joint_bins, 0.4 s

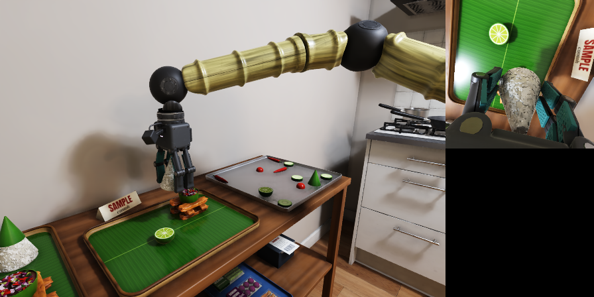R joints 118 20 56 74 -58 -77 -31, 889 -73 957, 0 0 -100, 96 -28 0, 70. Torso joints 519. Camera 490 369 1195, 49 -83 -26, -86 -50 0

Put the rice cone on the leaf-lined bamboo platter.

114 100 132 98 130 127 130 158 128
